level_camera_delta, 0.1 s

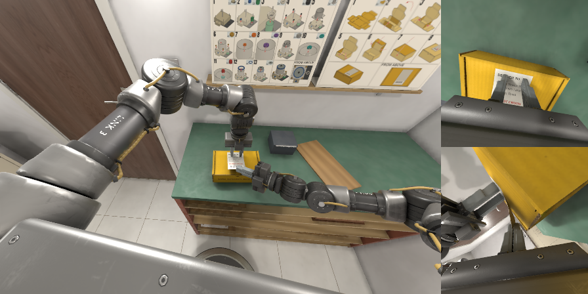R 79 532 332, -81 24 53, 0 91 -42, 0. L 73 544 424, 0 100 0, 100 0 -1, 30. Base. Camera 627, 0 76 65, 100 0 0

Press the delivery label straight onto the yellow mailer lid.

R500500499500500500516 L500504500500500500501 B500500500
